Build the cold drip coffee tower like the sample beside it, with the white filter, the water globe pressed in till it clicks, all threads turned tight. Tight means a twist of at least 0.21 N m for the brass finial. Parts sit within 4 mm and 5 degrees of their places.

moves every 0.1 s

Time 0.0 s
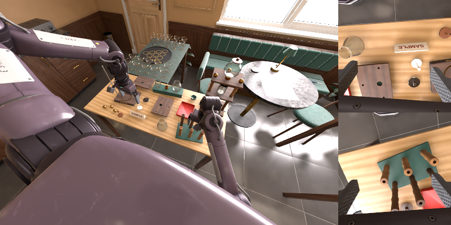C556 R543646320500600500413500550110e555621235 L443634364500600500413500550110e404526311 E530556

R500499498 L500499498
hold
L499498498
L498498498
L496498498501500499500
L495498499
L494498499501501499500
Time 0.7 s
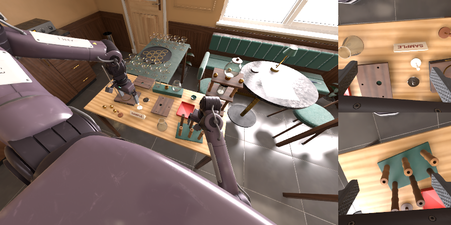C556 R543646320500600500413500550110e555621235 L441634364501600501413501550110e403527310 E530556

L493498498500501498500
R501500499 L493498497500501498500
L493499497501501498500
L494500497501502497500e491509493
L495501496500503496500e490512493
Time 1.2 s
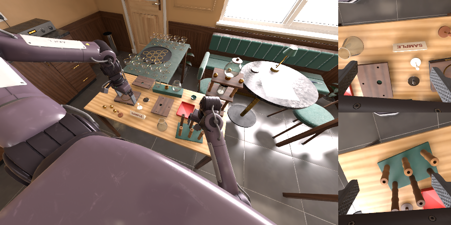C556 R543646320500600499413500550110e555620235 L437634363506600501415504552110e398529306 E530556

L496502495500503496500e491512493
L498504495501503496500e491513493
L501505495501504495500e492514494
L504505494500506495500e492516495
L508506494500507494500e493520497
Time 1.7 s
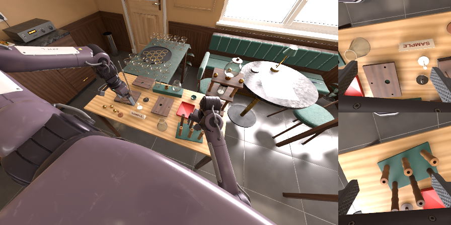C556 R543646320500600500413500550110e555620235 L437637362515599501420512559110e394535302 E530556

L511507494500507494500e494522498
L514507494501508494500e495521498
L518507495501509494500e499520502
L521506496501511494500e500521505
L523505495501512494500e501520506
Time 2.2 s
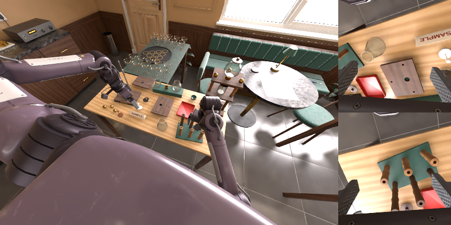C556 R543646320500600500413500550110e555620235 L446641360527596498433520572110e392545301 E530556

L526503497502512493500e503517508
L526504497502513494500e505516508
L528501498503513495500
L528500498503514496500
L527498499504514496500e508513512
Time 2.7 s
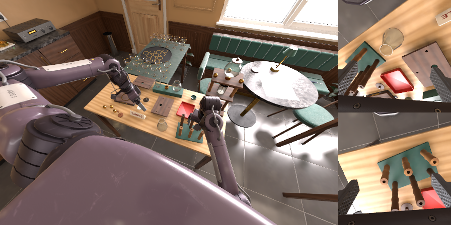C556 R543646320500600500413500550110e555620235 L461643359536593494456522587110e395554306 E530556

L526497499504514496500e509508513
L525495500505515497500e510505514
L523494501505514498500e511501515
L521492502505513499500e511499514
L518492503505513499500e511498513
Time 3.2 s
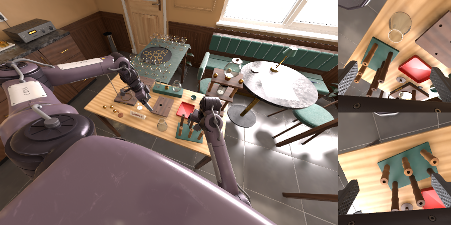C556 R543647320500600500413500550110e555621235 L474641361539592492483516597110e400556312 E530556

L516492502505513499500e510497511
L514491502505511500500e510497512
L512492503505510501500e510495510
L510492503505510501500e510494509
L508492503504509501500e509494509
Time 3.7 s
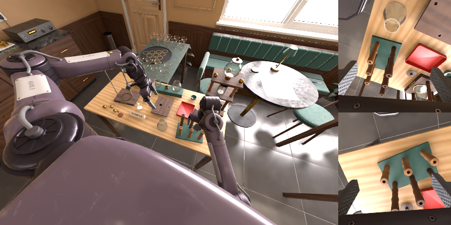C556 R543646320500600500413500550110e555620235 L480637363537593492503507600110e404553317 E530556

L506493502504507501500e507495506
L505493502504506501500e505495506
L504494501503505501500e506495505
L503495501502504500500e505496504
L502497501501503500500
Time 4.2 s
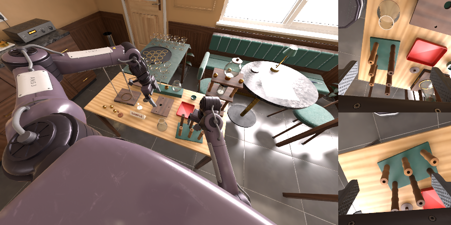C556 R543646320500600500413500550110e555620235 L483634365534594494515501599110e407550319 E530556

L501498500
hold
L501498499501500500500
hold
L500499498
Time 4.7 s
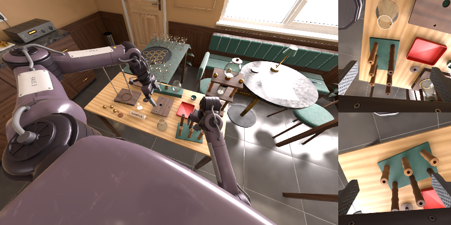C556 R543647320500600499413500550110e555621235 L484634365534594494517500599110e407550320 E530556

hold
R501498500501500499500
R505497504503500497500
R511494509506500494500
R516489515509499491500
